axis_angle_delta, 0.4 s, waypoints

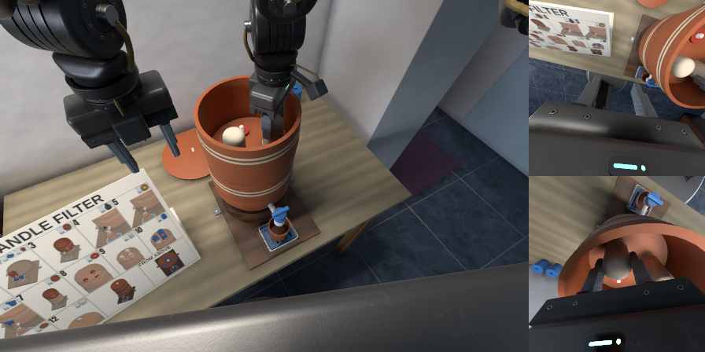R 500 -78 316, 0 0 -100, -85 53 0, 44. L 380 130 402, 0 0 -100, 36 -93 0, 54. Base. Head -7 57. Camera 119 -9 718, 54 -7 -84, -13 -99 0

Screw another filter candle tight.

right position: 0.0 -0.1 0.1; rotation: 0.00 -0.02 -1.00 20.6; gripper: 3.7
left position: 0.0 0.0 0.0; rotation: 0.14 0.20 -0.97 0.5
base: 0.0 0.0 0.0
head: 0.5 0.0
